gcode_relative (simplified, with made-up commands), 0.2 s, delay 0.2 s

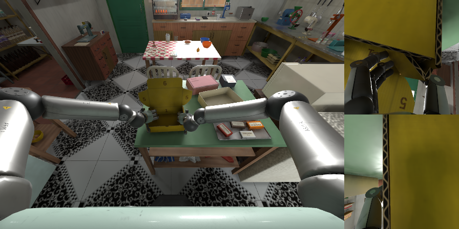R 661 -84 43, 78 5 -62, -5 100 2, 4, tips 0 -9 143, 23 12 144, 0 12 146, -23 12 146. L 649 150 63, 73 -9 -68, -6 98 -20, 32, tips 0 25 144, 23 -36 146, 0 -25 146, -23 -25 146. Base. Head 0 49. Camera 131 0 661, 66 0 -75, 0 -100 0

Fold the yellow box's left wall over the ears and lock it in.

T1 G91 G1 X0.0 Y0.0 Z0.0 A0.0 B0.0 C0.0 S0.0
T2 G91 G1 X1.2 Y2.4 Z-5.8 A0.9 B-1.6 C0.4 S24.1
T2 M100 (thumb) 0.0 -2.4 -1.2
T2 M100 (index) 0.0 1.0 -0.1
T2 M100 (middle) 0.0 1.0 -1.0
T2 M100 (ring) 0.0 1.3 -1.0
